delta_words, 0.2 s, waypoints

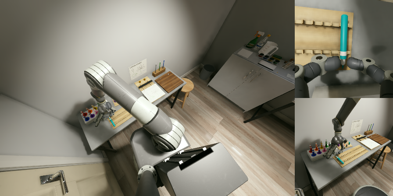R -362 889 340, 8 94 -34, -78 -16 -61, 10, tips 0 -18 158, 30 125 157, 0 16 160, -30 122 160. Base. Camera 1703, 0 85 53, 100 0 0

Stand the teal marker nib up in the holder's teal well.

R left 7 down 10 away 5 tipaway 1 ccw 1 tipright 2 open 1t500500500i500500500m500500500r500504496 B500500500
